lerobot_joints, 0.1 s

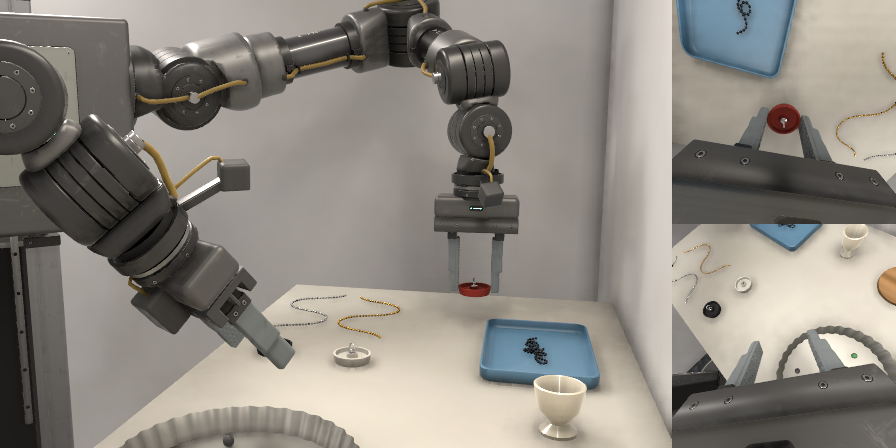R joints 89 1 -93 79 -47 14 -107, 512 172 90, -12 66 -74, 98 17 0, 64. L joints -13 106 -2 112 -69 8 72, 344 578 53, 0 -1 -100, -68 -73 0, 44. Torso joints 637. Camera 1077 -75 298, -85 50 -17, 51 86 -1
{"right_j1.pos": 89.1, "right_j2.pos": 0.8, "right_j3.pos": -92.6, "right_j4.pos": 78.8, "right_j5.pos": -47.4, "right_j6.pos": 14.3, "right_j7.pos": -106.9, "right_grip.pos": 58, "left_j1.pos": -13.3, "left_j2.pos": 105.6, "left_j3.pos": -2.1, "left_j4.pos": 112.3, "left_j5.pos": -69.3, "left_j6.pos": 8.5, "left_j7.pos": 72.4, "left_grip.pos": 40, "t1.pos": 637.5}

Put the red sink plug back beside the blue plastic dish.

{"right_j1.pos": 89.2, "right_j2.pos": 0.8, "right_j3.pos": -92.6, "right_j4.pos": 78.8, "right_j5.pos": -47.5, "right_j6.pos": 14.3, "right_j7.pos": -106.8, "right_grip.pos": 58, "left_j1.pos": -9.2, "left_j2.pos": 105.3, "left_j3.pos": -10.6, "left_j4.pos": 110.0, "left_j5.pos": -66.0, "left_j6.pos": 7.3, "left_j7.pos": 68.6, "left_grip.pos": 36, "t1.pos": 636.9}
